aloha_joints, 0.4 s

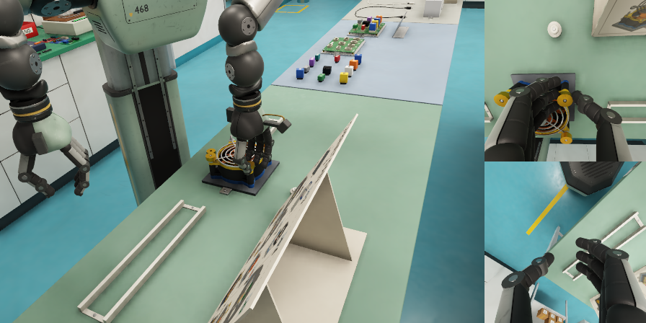R joints 125 79 -127 131 -84 3 66, 366 -385 162, -1 0 -100, 29 96 0, 35, tips 0 -27 145, 23 25 147, 0 25 147, -23 24 147. L joints 102 4 -120 99 -61 9 -68, 457 -7 78, -2 2 -100, 32 -95 -3, 19, tips 0 19 146, 23 -16 147, 0 -17 147, -23 -16 147. Torso joints 753. Base. Camera 1059 -462 573, -68 49 -54, 62 78 -8
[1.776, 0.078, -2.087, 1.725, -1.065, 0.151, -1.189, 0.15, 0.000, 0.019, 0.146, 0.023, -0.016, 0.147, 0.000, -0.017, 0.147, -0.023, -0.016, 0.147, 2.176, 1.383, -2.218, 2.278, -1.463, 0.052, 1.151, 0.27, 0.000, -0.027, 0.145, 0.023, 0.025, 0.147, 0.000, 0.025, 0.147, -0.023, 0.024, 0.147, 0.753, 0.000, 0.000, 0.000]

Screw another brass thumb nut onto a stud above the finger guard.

[1.776, 0.079, -2.086, 1.728, -1.065, 0.150, -1.188, 0.01, 0.000, 0.001, 0.137, 0.023, -0.008, 0.143, 0.000, -0.007, 0.143, -0.023, -0.008, 0.143, 2.177, 1.383, -2.217, 2.280, -1.464, 0.052, 1.153, 0.27, 0.000, -0.027, 0.145, 0.023, 0.025, 0.147, 0.000, 0.025, 0.146, -0.023, 0.024, 0.146, 0.753, 0.000, 0.000, 0.000]
